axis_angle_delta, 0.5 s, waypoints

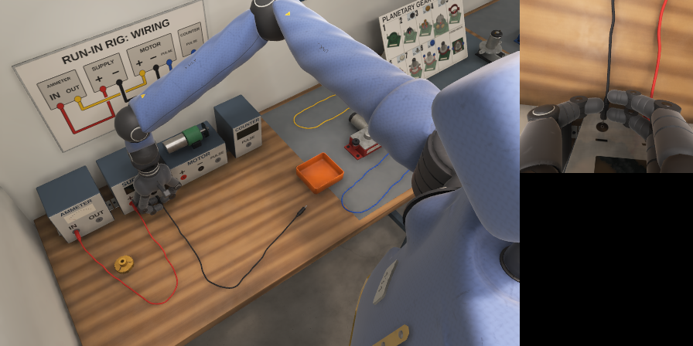R 789 -359 38, 5 -3 -100, 57 82 0, 4, tips 0 -15 159, 15 11 161, -15 12 160. Base. Camera 241 258 1142, 21 -58 -79, -95 -30 -3

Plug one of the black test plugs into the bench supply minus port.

position: 0.8 -0.7 0.1; rotation: -0.98 -0.22 -0.02 0.3; gripper: 0.0; thumb: 0.0 0.3 -0.1; index: 0.0 -0.3 -0.2; middle: 0.0 -0.3 -0.2
base: 0.0 0.0 0.0
